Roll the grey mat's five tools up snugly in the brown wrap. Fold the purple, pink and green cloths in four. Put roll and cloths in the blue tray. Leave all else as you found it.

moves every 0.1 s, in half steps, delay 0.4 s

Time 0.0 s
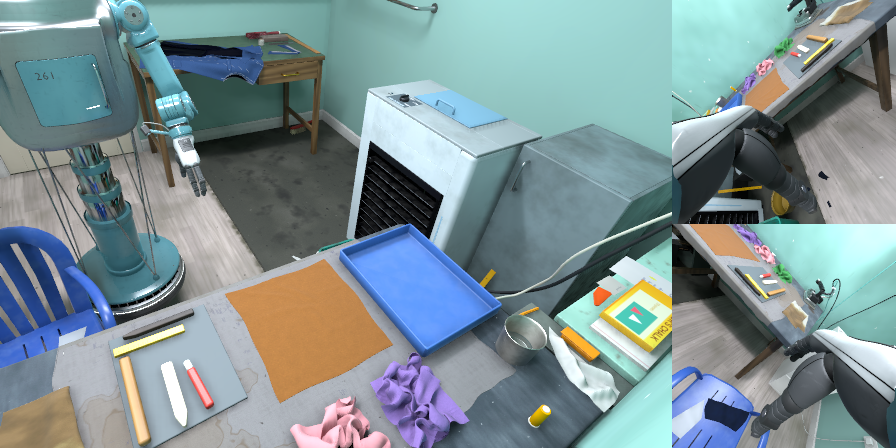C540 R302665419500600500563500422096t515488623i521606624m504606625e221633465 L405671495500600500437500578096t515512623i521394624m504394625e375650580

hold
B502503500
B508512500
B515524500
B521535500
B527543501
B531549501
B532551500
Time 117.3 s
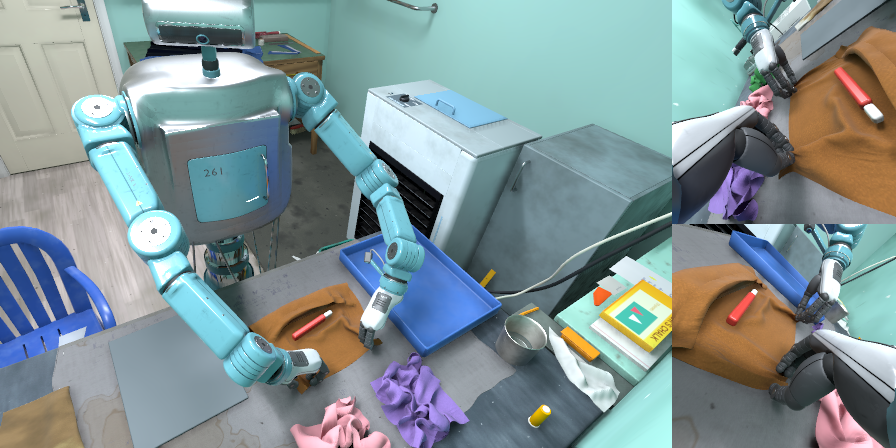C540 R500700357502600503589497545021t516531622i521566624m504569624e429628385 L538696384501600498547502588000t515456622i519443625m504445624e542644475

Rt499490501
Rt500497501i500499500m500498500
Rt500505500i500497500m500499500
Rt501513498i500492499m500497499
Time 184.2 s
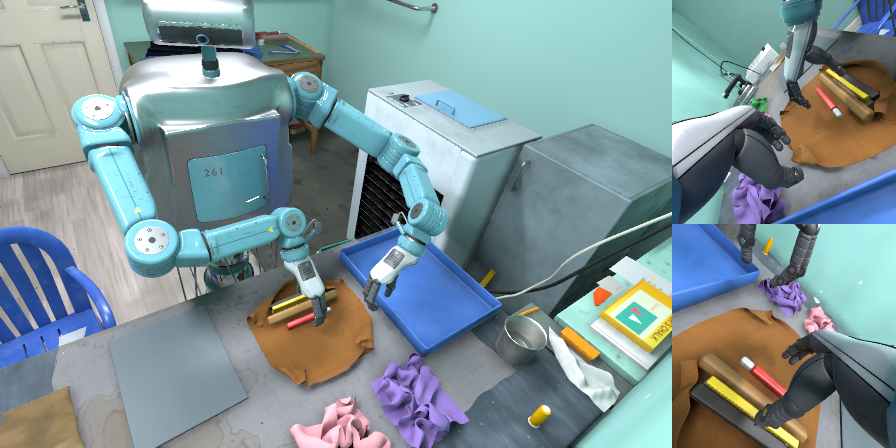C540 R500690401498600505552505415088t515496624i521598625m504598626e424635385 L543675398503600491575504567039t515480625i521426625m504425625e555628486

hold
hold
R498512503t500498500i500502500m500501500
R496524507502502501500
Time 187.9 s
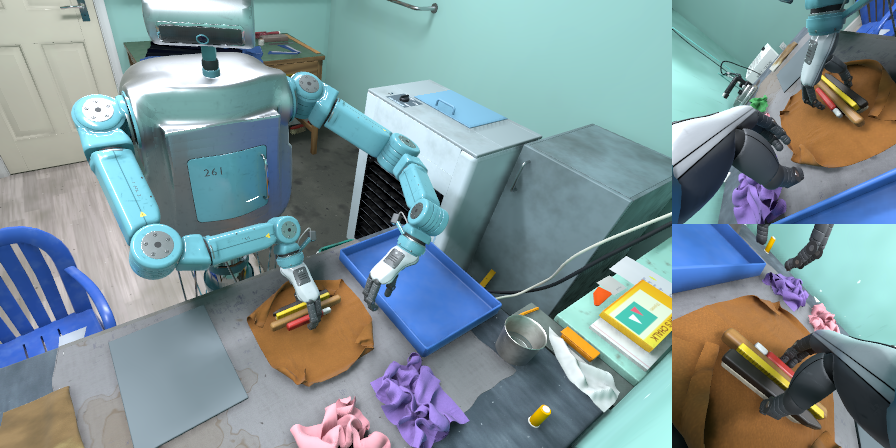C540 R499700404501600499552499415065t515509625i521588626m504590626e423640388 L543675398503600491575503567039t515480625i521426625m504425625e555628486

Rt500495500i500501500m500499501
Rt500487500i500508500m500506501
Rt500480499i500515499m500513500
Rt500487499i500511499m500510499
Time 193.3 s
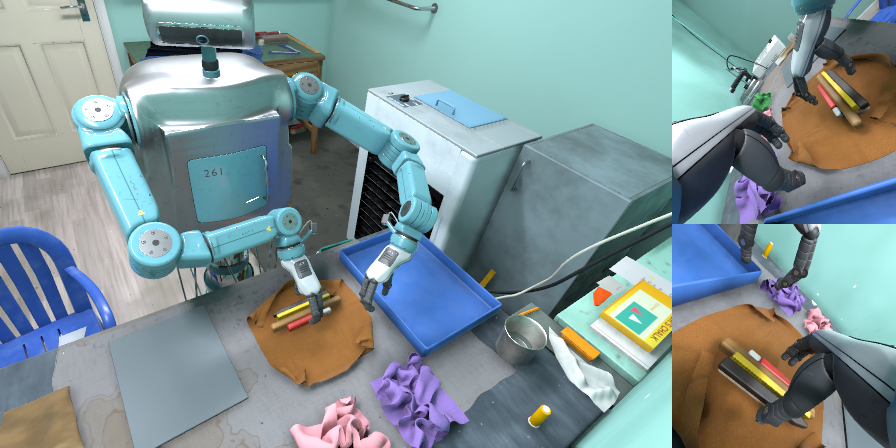C540 R499694404500600500553500415080t515499624i521595626m504595626e424638386 L541678400506599487569506573049t515485625i521421625m504421626e556629492

R500500500
hold
Rt500502500i500499500m500498500
Rt500503500m500499500
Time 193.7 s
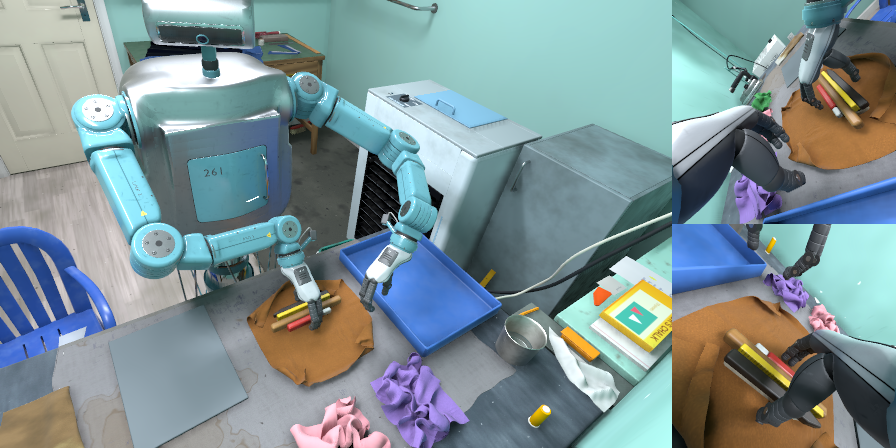C540 R499699404500600499553499415080t515499624i521595626m504595626e424639388 L541678400506599487568506573049t515485625i521421625m504421626e556629493

Rt500507501i500497501m500498500
Rt499500500i500501500m500500499
Rt500503500i500499500m500499500
Rt500499499i500502499m500498500
Rt500501499i500498499m500496500
Ri500497500m500497500
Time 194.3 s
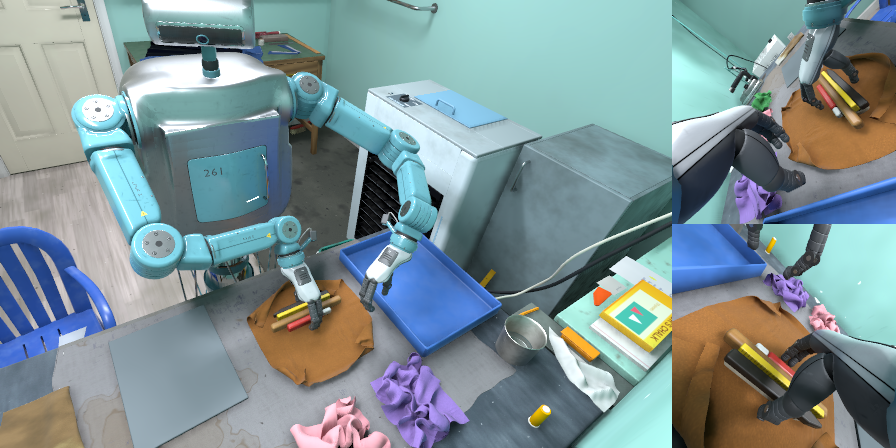C540 R500699404500600499553499415074t515504625i521593626m504593626e424639388 L541678400506599487568506573049t515485625i521421625m504421626e556629493

Rt500502500i500495500m500496500
Rt500505500i500498500m500499500
Rt500509500i500496500m500498500
Rt500502500i500496500m500497500
Rt500503500i500497500
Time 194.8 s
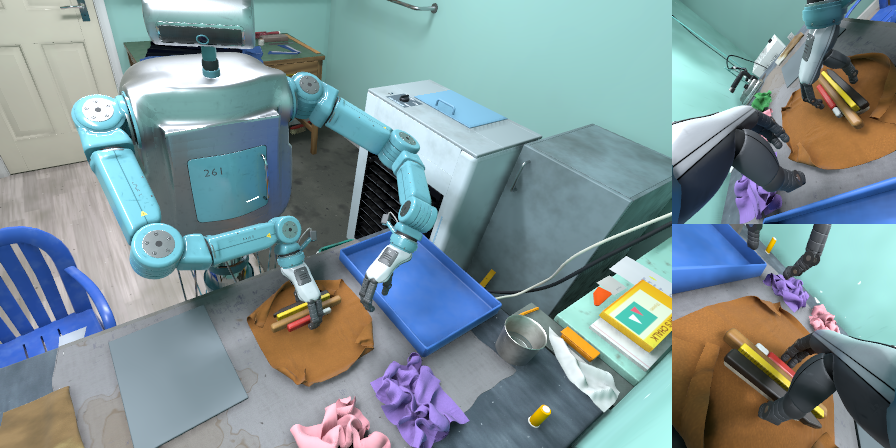C540 R499699404500600499553499415071t515504624i521591625m504589625e424639388 L541678400506599487568506573049t515485625i521421625m504421626e556629493

Rt500498500
hold
hold
R504500493
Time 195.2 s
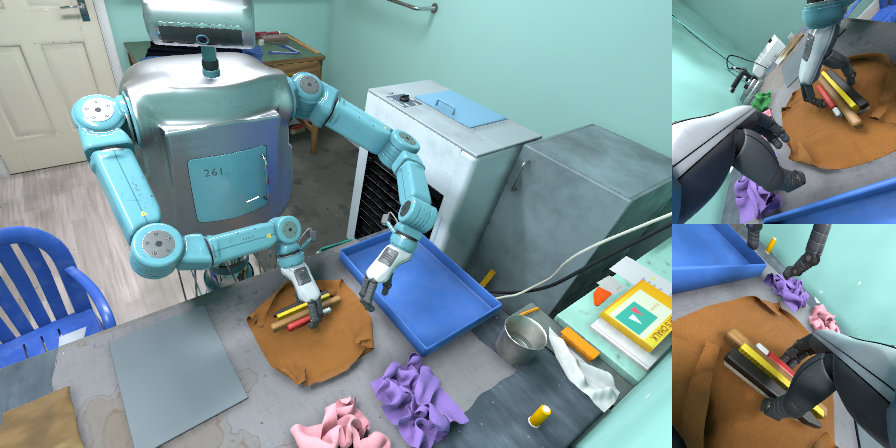C540 R499699404500600499553499415061t515510624i521586625m504586625e424639388 L541678400506599487568506573049t515485625i521421625m504421626e556629493

R510500487
R512500484
R511500485
R509500484
R509500484t500501501
R510500483
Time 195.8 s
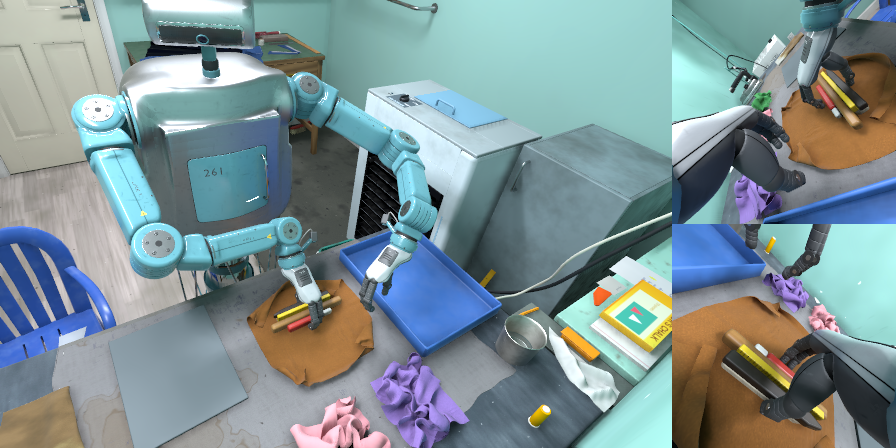C540 R500699402500600499553499415062t515508624i521586625m504585625e424639388 L541678400506599487568506573049t515485625i521421625m504421626e556629493

R512500484
R510500483
R509500484
R509500484t500502500
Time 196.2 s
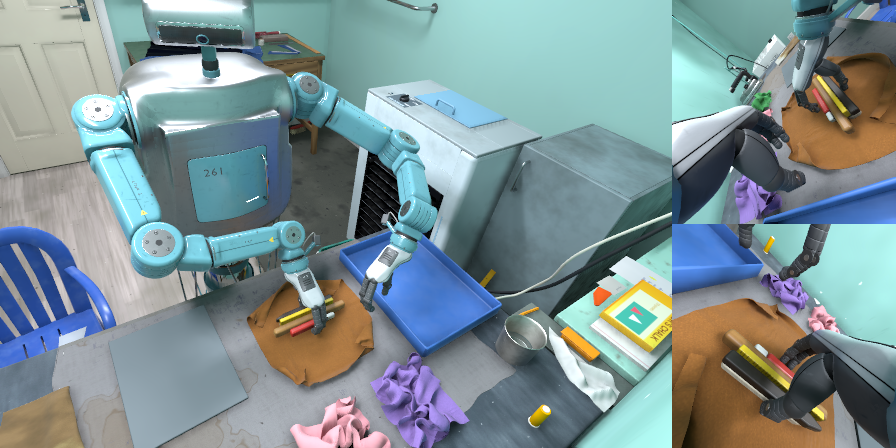C540 R502699399500600499553499415063t515507624i521586625m504585625e425638387 L541678400506599487568506573049t515485625i521421625m504421626e556629493

R511500485
hold
R502500497
Rt501502499
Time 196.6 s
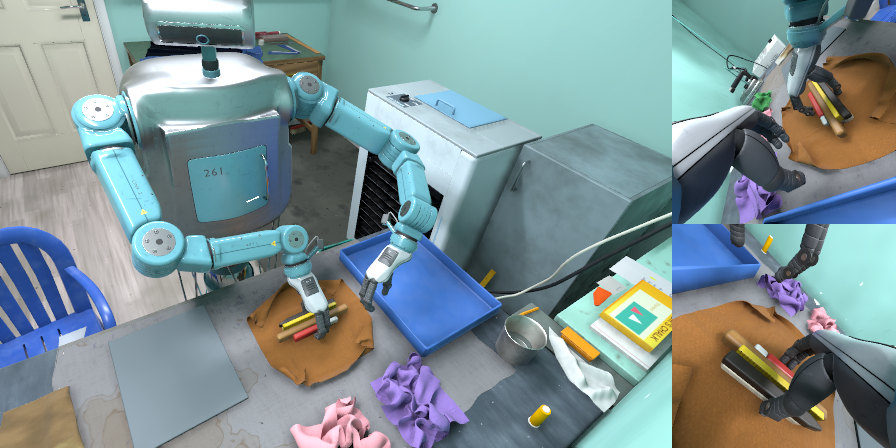C540 R504699396500600499553499415063t515508625i521586625m504585625e425637387 L541678400506599487568506573049t515485625i521421625m504421626e556629493

hold
hold
hold
Rt500495500i500504500m500505500
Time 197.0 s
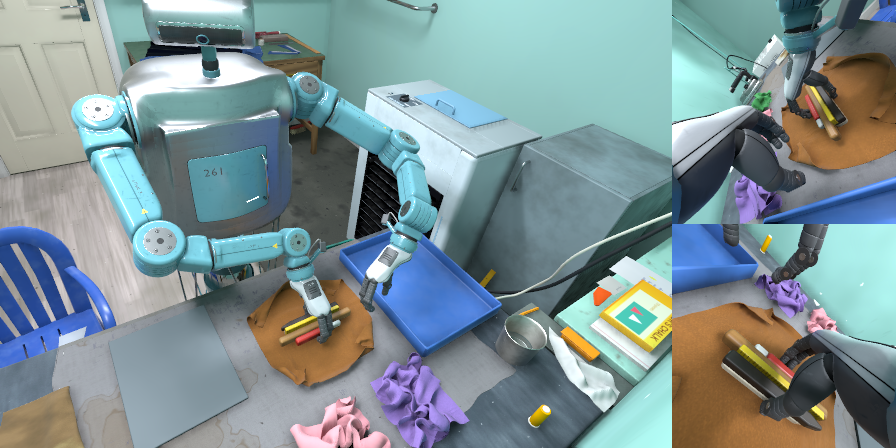C540 R506699394500600499553499415062t515508625i521586625m504585625e426637387 L541678400506599487568506573049t515485625i521421625m504421626e556629493

Rt500491500i500507500m500507500
Ri500506500
hold
Rt500499500
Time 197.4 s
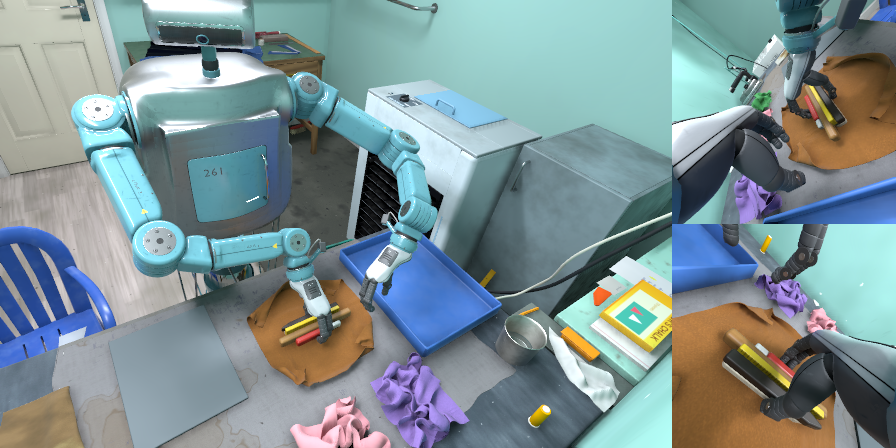C540 R506699394500600499553499415061t516509624i521586625m504585625e425637387 L541678400506599487568506573049t515485625i521421625m504421626e556629493

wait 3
R500486500
R500474500e503484490
R501468498
R501468498t500505500i500498500m500497500 L500500500500498500500t500496500i500503500m500503500
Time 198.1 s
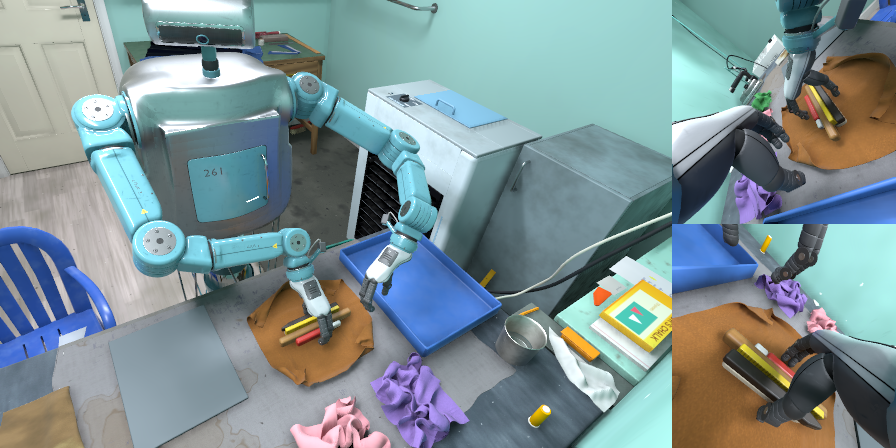C540 R506699394500600499553499415076t515501624i521592625m504592625e425637387 L541678400506599487568506573049t515485625i521421625m504421626e556629493

R498464492500496500500t500511500i500492500m500492500 L502500497502492501500i500502500m500501500
R494464485498492499500t500514500i500488500m500488500 L502504492503486504500t501488498i499507499m500504499
R490470476497486498500t500513500i500488500m500488500 L502506485502478505500t500499500i499500500m500501500
R488476468495482497500t500504500i500489500m500490500 L501508482502470508500t500491498i500506499m500504499
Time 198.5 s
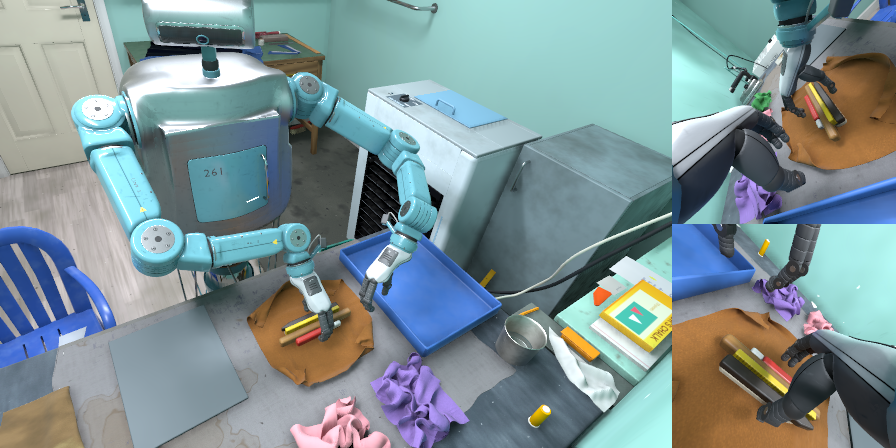C540 R506695393500600499553499415076t515501624i521592625m504592625e426635386 L541678400506599487568506573049t515485625i521421625m504421626e556629493

R486482464496480495500t500502500i500495500m500495500 L502508480501466510500t499503501i500500501m500502501
R486486460496478495500t500502500i500497500m500497500 L502508480500464509500m500501500
R486494455496476495500e455480470 L500510479499464506500t500505501
R485498450496476495500t500501500i500497500e454480472 L497514480499464506500
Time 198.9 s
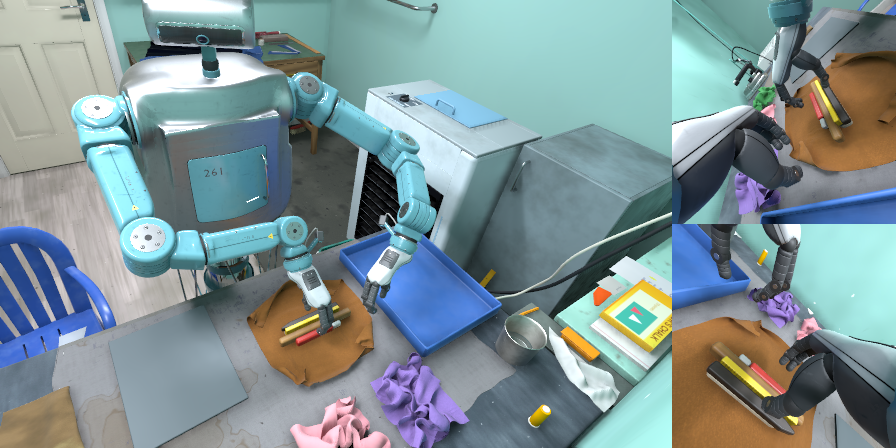C540 R505688390501600498558497418051t516515624i521581625m504581625e423631382 L542679398505599489561506579037t516477624i521426625m504424625e556629492

R486502444496476495500t500505499i500495499m500497499e453482474 L496518479499462506500
R487504438497474496500t499500500i500499500m500499500 L493520480497462505500
R487506433497474496500t499501500i500502500m500501500 L493520480495464504500
R488508436497476496500 L491520483495468504500
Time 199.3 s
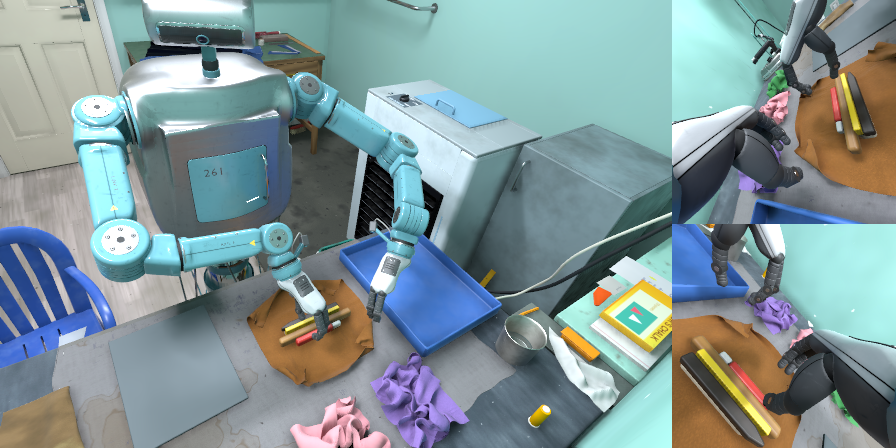C540 R502685382505600495570493429042t516517624i521575626m504575625e414628375 L542681394501599490538509592039t515480625i521426626m504425625e555631491

R489510446497480496500m500501500 L490518485495474504500
R494508458497484496500 L492514489496480503500
R498506476 L497508494497488501500
hold
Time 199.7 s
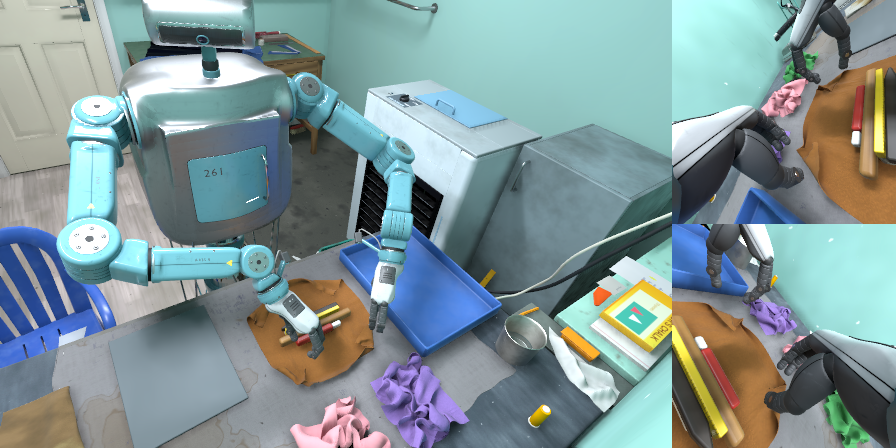C540 R499686369509599493582489443039t515519624i521573625m504574625e405624371 L541685390500599488512511599040t515481624i521426626m504425625e553635490

R500500500 L500500500
R500500500500500500500
hold
R500500500t500502500i500497500m500497500 Lt500497500i500504500m500503500
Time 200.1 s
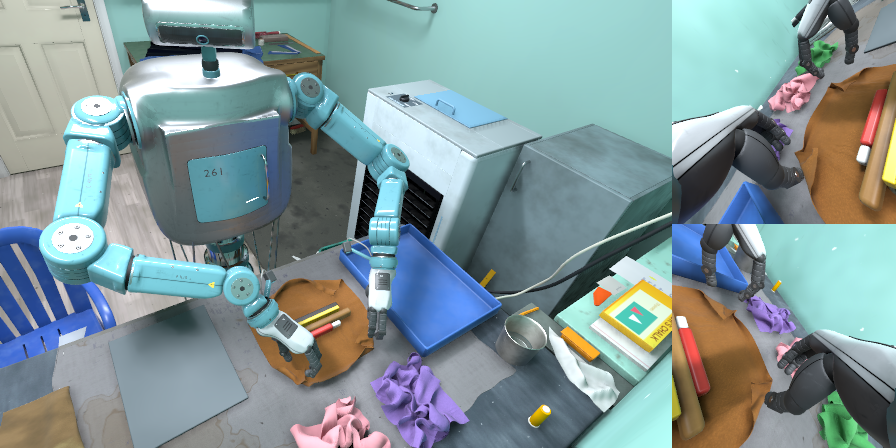C540 R498687360512599493587486453040t515519624i521574625m504575625e401623369 L539687387500599486497514599040t515481624i521426626m504425625e551639489

R500500504497504496500t500504500i500495500m500495500 L497502501498494499500t500494500i500506500m500505500
R501502507496510491500i500495500 L493502501491488500500
R500504509493516487500t500503500i500496500m500496500 L488502500485484498500t500498499m500501500
R501504510490520485500t500499500i500499500m500499500 L487502499481480496500t501490498i500507498m500503499e483528518
R503506511488524484500t501504500i500497500m500499500 L483506497480478495500t500498500i500502500m500501500
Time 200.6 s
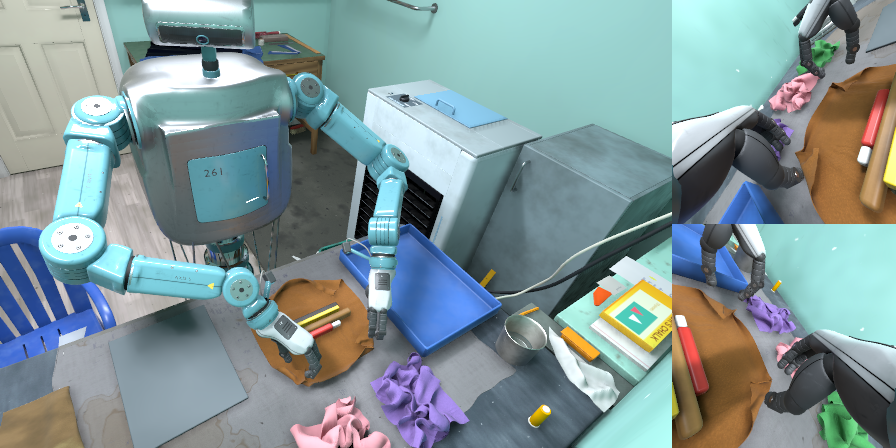C540 R498688360512599493587486453039t515520624i521574625m504574625e400623369 L539687387500599486497514599039t515480624i521427626m504426625e550639489

R505510512486524483500t500501500i500499500 L482510499479476497500t500493499i500505499m500503500
R503516511486522483500i500499500m500499500 L484516500481478496500t499504501i500497501m500501501
R501520510487520486500t500504499i500497499m500497499e508538523 L487520499482480495500
R502526508492514491500t500501500i500501500m500499500 L489524499487486495500
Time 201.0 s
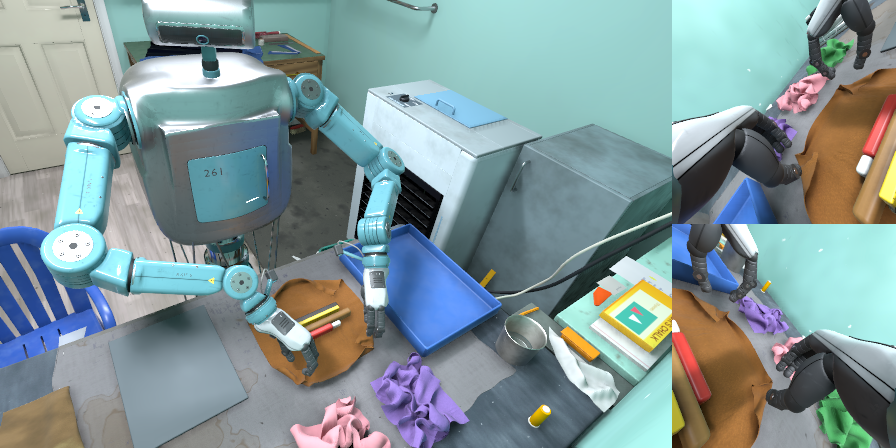C540 R498688361519597487581477446031t515523624i521569625m504569625e399629371 L537688387504597477486523596027t515473624i521433625m504430625e548644492

R502528505494510494500m500501500 L494528499493492496500
R501526503t500499501 L498524499497496498500
R499520502 L500520500
R498518499 L500516500
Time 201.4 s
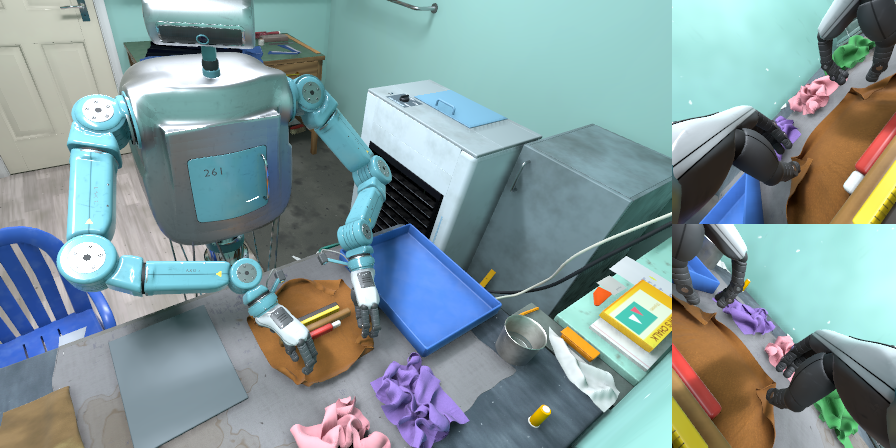C540 R499691363527593474567463436027t515525624i521567625m504568625e399638376 L534691386511593465472537588025t515472624i521434625m504432625e540654496

R500516500 L500516500
hold
hold
R500502500 L500500500
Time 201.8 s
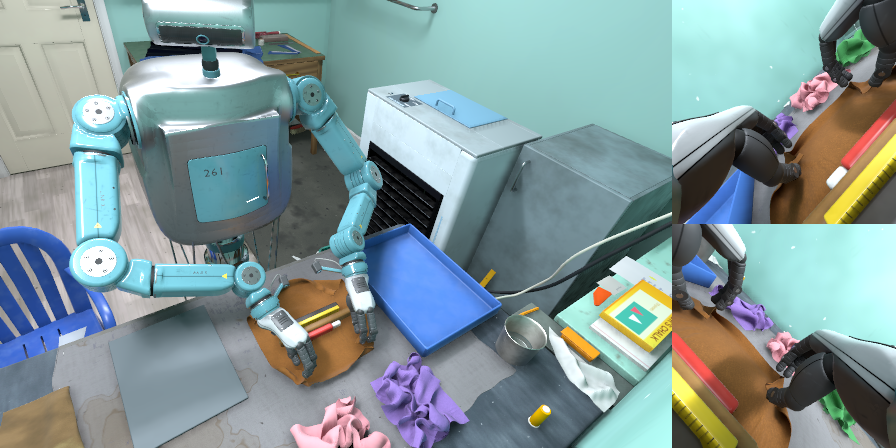C540 R499696364528591471563459434028t515525624i521568625m504569625e401642379 L533696386514591462469541586027t515474624i521432626m504432626e535658497

hold
Rt500501500 Lt500499500i500501500m500501500
R502502497t500504499i500498500 L501502498m500502500
R506502494t501511497i500494498m500497499 L504502493i500502500m500501500
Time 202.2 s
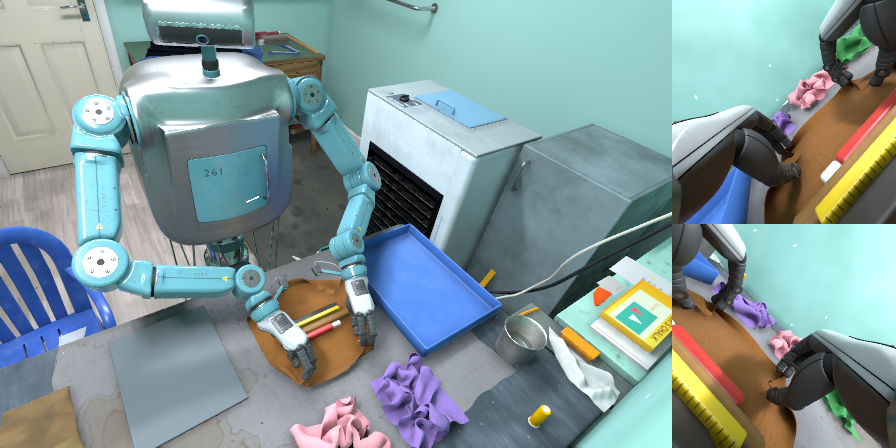C540 R499698364528591471564460434028t515526624i521568625m504569625e401643380 L533698386514591462469541586027t515474624i521432626m504432626e535658497

R507502492t502518495i500489497m500494498 L505502491t500498500i500502500m500501500
R507502492t502520493i499487496m500493498 L503502490t501492498i500506498m500503499
R507502492502500501500 L502502492502500501500t500498500i500504500m500503500
R508502491505500503500t501508497i500494498m500496499 L503504490505500503500t500497500i500504500m500505500
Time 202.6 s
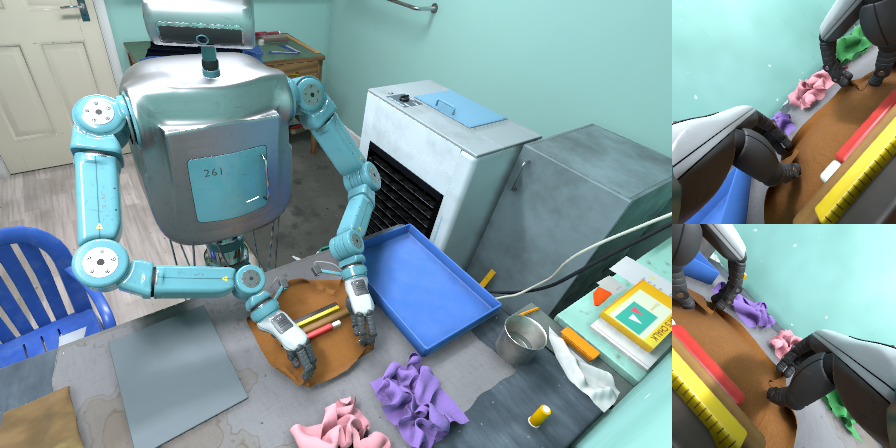C540 R499698364528592471564460434026t515527624i521568625m504569625e401643380 L533698386514591462469541586025t515474624i521433626m504433626e535659497

R508502491506500506500i500495499m500497500 L505504491510500503500i500503501m500505500
R504502493508500509500t501506499i500494499m500497500 L503502495511500504500t500497500i500504500m500505500
R502502497510500510500t500503500i500496499 L501502498513500505500t500497501i500505500m500505500
R501500498510500510500t499491505i500503502m500500502 L501504498513500505500t500497500i500506500m500505500
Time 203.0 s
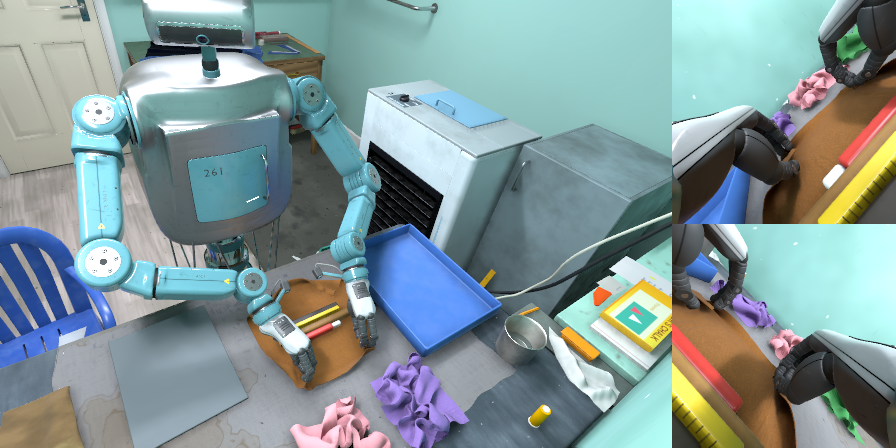C540 R501699362528592471564460434000t517546619i520556622m504562623e402643380 L534698384514592462469540586017t515469623i521438625m504436625e535658495

R500500500508500507500t499493505i500502503m500500503 L503502499510500503500t500496500i500506500m500505500
Ri500501502m500499502e505490496 L502502501t500495500i500506500m500505500
Rt500501501i500497500m500496500 Li500506499m500505500
R500500500t500504501i500494500m500495500 Lt500495500i500506499m500506500
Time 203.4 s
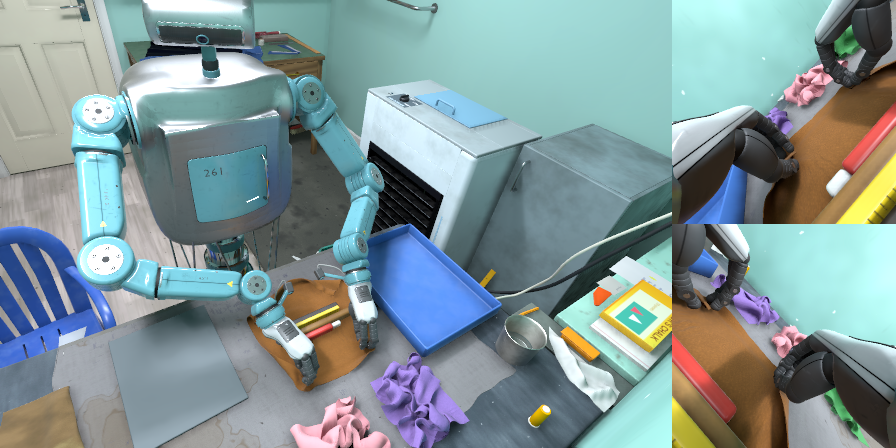C540 R501699361522595477566468432000t516546620i521556623m504558623e404641379 L534699383511595470468532589010t515467624i521442626m504442625e536656491

Rt500505500m500495500 Lt500494500m500506500
Rt500505500i500494500m500495500
Rt500505500i500493499m500495500 Lt501487496i499509497m501504498
Ri500493498m500495500 Lt502478492i498515494m501507496
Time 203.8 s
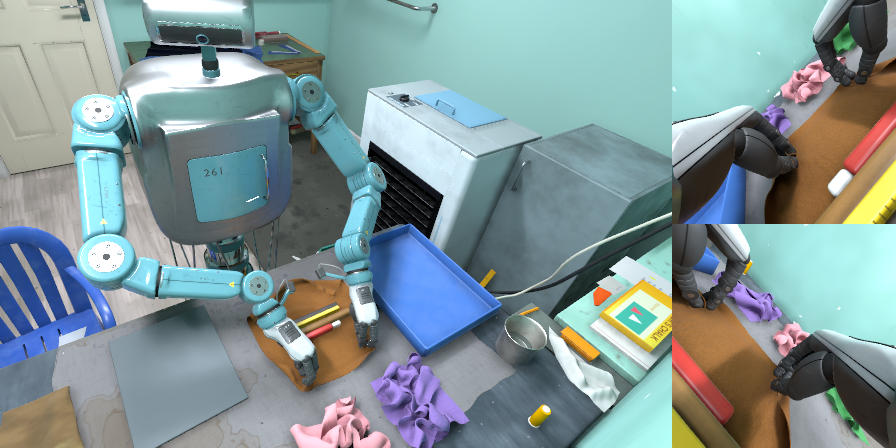C540 R501699361519596480567472431003t515540624i521557625m504557625e405639378 L535699383509596474467528590000t516463625i521449626m504448626e537655490

R498496499502500501500t500507498i500493498m500497499 L502498501502500501500t503472488i498518492m501509495
R492488498t501517494i499487495m500495497 L506490506
R488482498501500503500t503525490i497482492m501492496 L508482509503500499500
R487478499503500504500t503528488i496481491m501491495 L509478512503500499500
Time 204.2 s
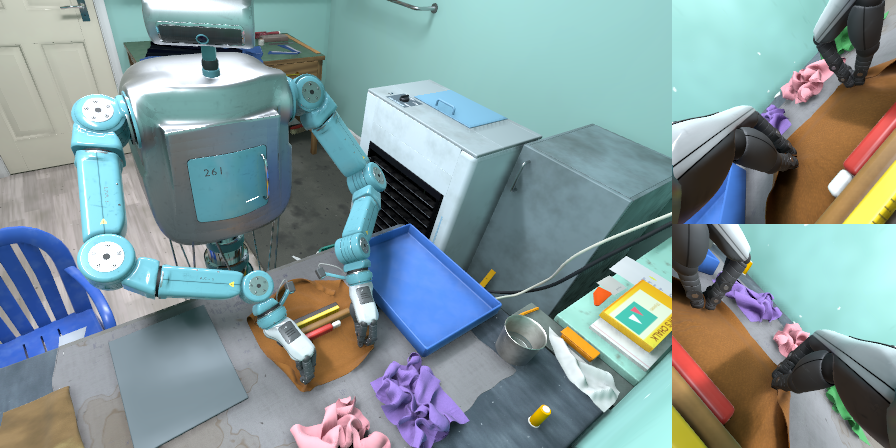C540 R501699361519596480567472431000t515542626i521553626m504551626e405639378 L534699383509596474467528590000t515463626i521450625m504452626e537655490

R488478498 L508478511503500502500
R489478496502500501500 L510478510
R489484499502500501500m500492496 L507482508502500501500
R494492499 L504490505
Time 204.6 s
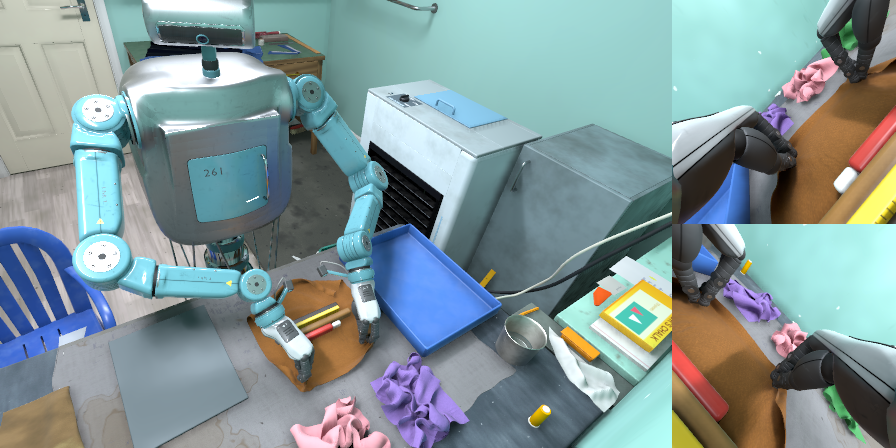C540 R500697361519596481567473431000t515545625i523550626m504549625e404638377 L536697385509596475467527591000t513460625i521453625m503453625e539654490

L502498501502500501500
R500500500t501499500i498500500m500502500
Rt500496499i499502500m499502500
Rt500497499m499502500
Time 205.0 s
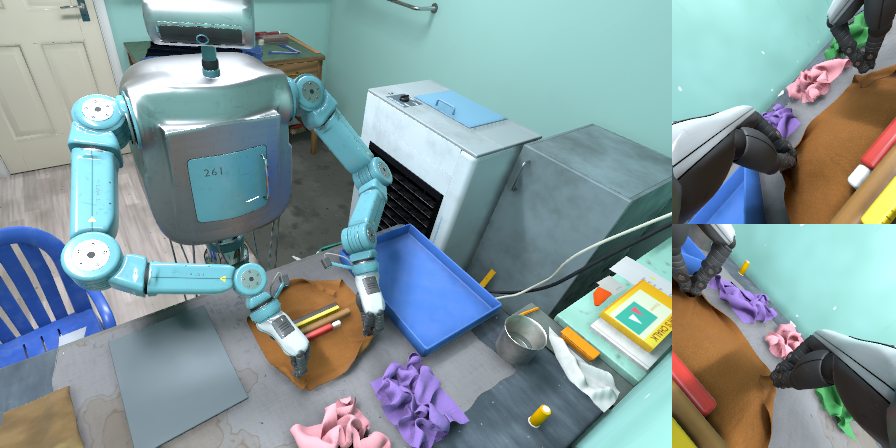C540 R497693360517597482567475430000t514546625i523549625m505549625e401636375 L537693387508597477467525591000t513460625i521453625m503453625e541651492

hold
Rt501502499i500501500
Rt501504499m500499500
hold
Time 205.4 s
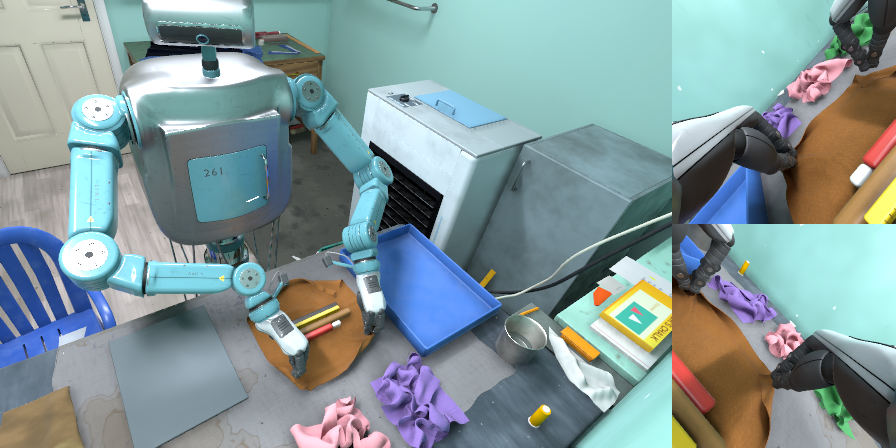C540 R497693360517597482567475430000t514544625i522551626m504550625e401635375 L538692387508597477467524591000t513460625i521453625m503453625e542651492

Rm501499500
Rt501503499
hold
R500500500501498503500t501502499
R501500498501492503500t501495500i502513503m500507500
R502500497503484502500t501484501i502519503m500514501
R502500497504474505500t501478500i501527501m500524500
R503500495503468506500t501482499i500521499
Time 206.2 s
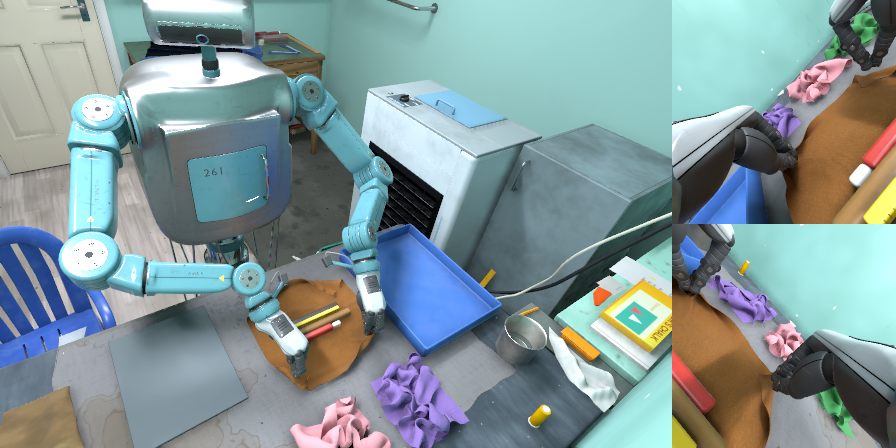C540 R497693360517597483567476430000t513540624i521548625m504551626e401635375 L538692387508597477467524591000t513460625i521453625m503453626e542651492

R503500495503466506500t501490499i499513497m500511499e496464482
R505500496506464506500i499505498
R503500495506464506500
R505500496503464506500i499499500
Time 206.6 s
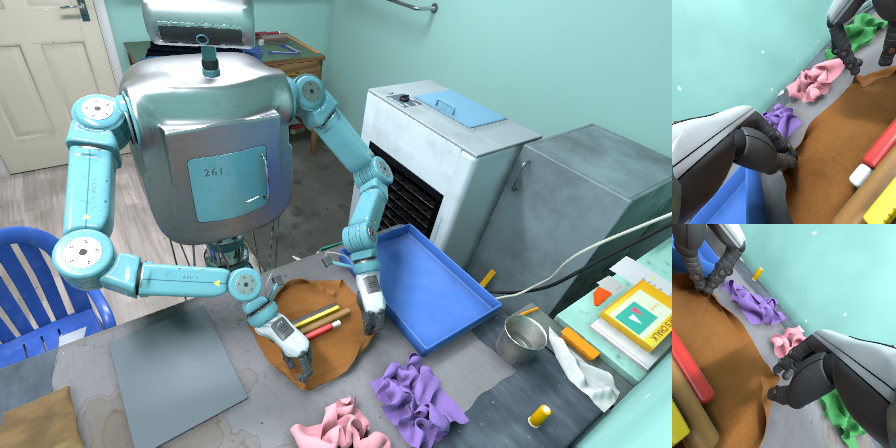C540 R497693360516598487577479440030t514524625i523568628m504569626e400633373 L538692387508597477467524591000t513460625i521453625m503453626e542651492

R504500497502464505500t501501500
R504500497503464506500
R505500496502466505500
R506498494500468504500
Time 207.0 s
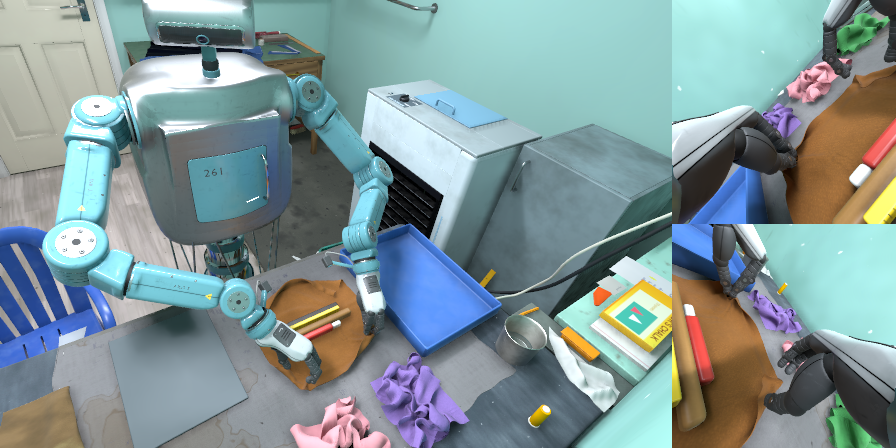C540 R498693360515599493590484459044t514517624i522576626m504576625e400625370 L538692387508597477467524591000t513460625i521453625m503453626e542651492

R506500494499468506500
R505500496501466507500
R504504500502462505500
R503504499500462504500
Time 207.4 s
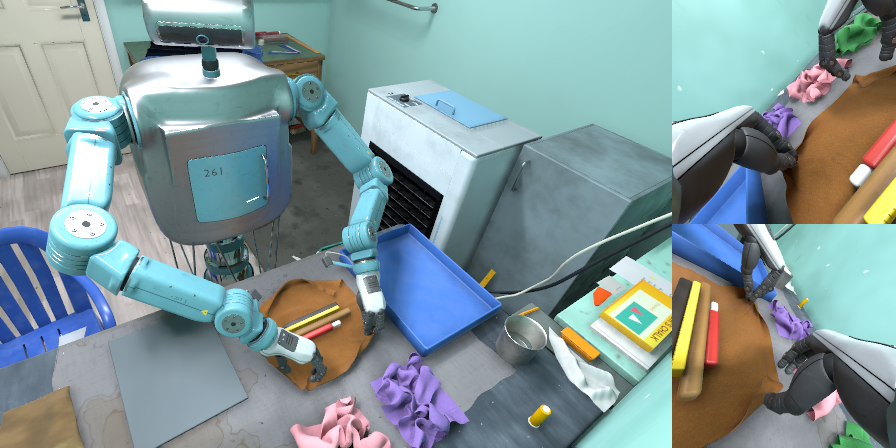C540 R499693359511599498598489486042t515518624i521575626m504576625e405615368 L538692387508597477467524591000t513460625i521453625m503453626e542651492

R504504497498462503500
R505504498496462503500
R505508498495464502500
R504510497495468502500
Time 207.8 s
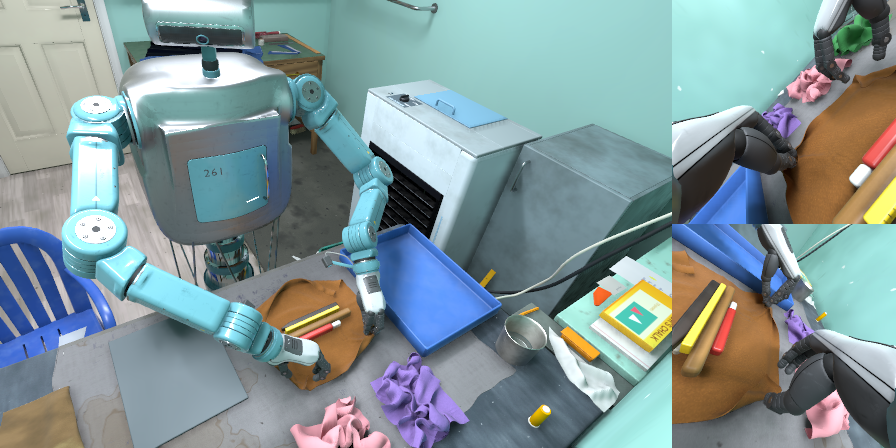C540 R500693358507600501599493511042t515518624i521575626m504576625e409619370 L538692387508597477467524591000t513460625i521453625m503453626e542651492

R504514497496474503500 Lt505474489
R503516499496482503500
R502516501497490501500
R500516500
